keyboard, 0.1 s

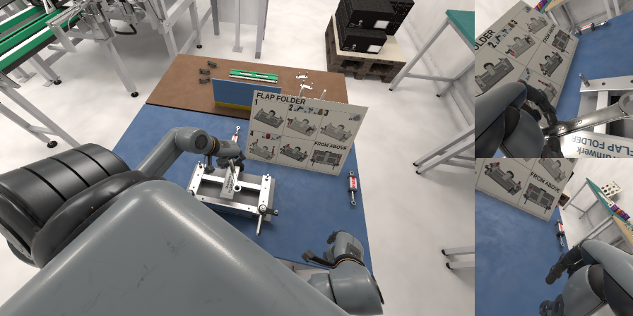R 275 616 67, 1 100 0, 65 0 76, 12, tips 17 27 124, 25 66 125, 6 44 74, -13 40 67. L -21 620 358, 3 100 -3, -87 1 -49, 5, tips 17 -31 107, 25 -59 108, 6 -45 63, -14 -42 57. Base. Head 36 58. Camera 744, 0 85 53, 100 0 0

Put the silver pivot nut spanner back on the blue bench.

R> x1 L> a9 r1 w19 e1 x5
